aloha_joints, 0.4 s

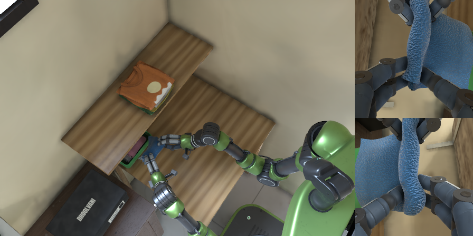R joints -12 11 118 16 -90 -12, 643 -16 1010, 83 53 -15, 18 0 98, 9, tips 0 -16 145, 12 10 148, -12 10 147. L joints -5 9 120 21 -92 -17, 643 70 1010, 83 -53 -15, -17 0 -98, 5, tips 0 11 146, 12 -12 148, -12 -10 148. Torso joints 548. Base. Camera 190 402 2493, 28 -34 -90, -82 -58 -4
[-0.083, 0.165, 2.089, 0.371, -1.606, -0.299, 0.04, 0.000, 0.011, 0.146, 0.012, -0.012, 0.148, -0.012, -0.010, 0.148, -0.218, 0.185, 2.065, 0.287, -1.571, -0.201, 0.07, 0.000, -0.016, 0.145, 0.012, 0.010, 0.148, -0.012, 0.010, 0.147, 0.548, 0.000, 0.000, 0.000]

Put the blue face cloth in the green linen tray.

[-0.072, 0.261, 1.868, 0.378, -1.399, -0.397, 0.00, 0.000, -0.005, 0.139, 0.012, 0.002, 0.142, -0.012, 0.003, 0.142, -0.190, 0.276, 1.846, 0.300, -1.355, -0.301, 0.00, 0.000, -0.002, 0.140, 0.012, -0.004, 0.143, -0.012, -0.003, 0.142, 0.548, 0.000, 0.000, 0.000]
